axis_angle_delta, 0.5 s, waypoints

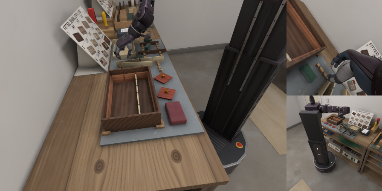R 469 -360 970, 7 -17 -98, 94 -31 12, 29, tips 12 19 105, 20 60 105, 5 60 105, -8 33 55, -18 33 50. Base. Camera 768 254 1319, -39 -62 -68, -80 59 -7

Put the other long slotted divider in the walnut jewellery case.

position: -3.9 -1.5 -1.5; rotation: 0.11 -0.07 0.99 33.8; thumb: 0.0 -0.1 0.0; index: 0.0 0.1 0.0; middle: 0.0 0.0 0.0; ring: 0.0 0.0 0.0; little: 0.0 0.0 0.0
base: 0.0 0.0 0.0
